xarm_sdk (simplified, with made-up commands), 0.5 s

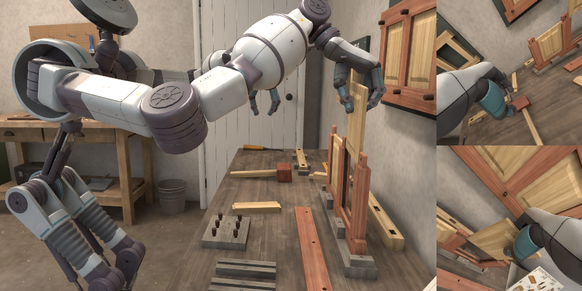R 902 -198 378, 1 -29 -96, 100 -2 2, 10, tips 21 42 153, 33 72 154, 8 73 155. L 650 297 308, 2 1 -100, -100 2 -1, 36, tips 21 -30 153, 34 -86 154, 9 -86 154. Base. Camera 709 -1045 466, -18 96 -22, 98 18 -2
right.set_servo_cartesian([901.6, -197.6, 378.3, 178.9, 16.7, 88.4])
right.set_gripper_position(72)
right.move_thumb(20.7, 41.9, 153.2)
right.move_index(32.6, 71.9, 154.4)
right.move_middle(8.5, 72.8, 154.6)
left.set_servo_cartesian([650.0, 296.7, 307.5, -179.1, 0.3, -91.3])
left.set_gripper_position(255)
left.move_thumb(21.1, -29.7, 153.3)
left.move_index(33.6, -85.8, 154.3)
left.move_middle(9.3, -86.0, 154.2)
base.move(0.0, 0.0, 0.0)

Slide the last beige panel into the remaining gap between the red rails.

right.set_servo_cartesian([901.3, -197.1, 415.8, 179.0, 16.9, 88.5])
right.set_gripper_position(0)
right.move_thumb(25.2, 66.8, 144.3)
right.move_index(30.4, 56.7, 148.4)
right.move_middle(7.9, 62.3, 149.6)
left.set_servo_cartesian([650.1, 297.4, 307.5, -179.1, 0.3, -91.3])
left.move_thumb(21.3, -30.0, 152.9)
left.move_index(33.5, -86.0, 154.1)
base.move(0.1, 0.1, 0.0)
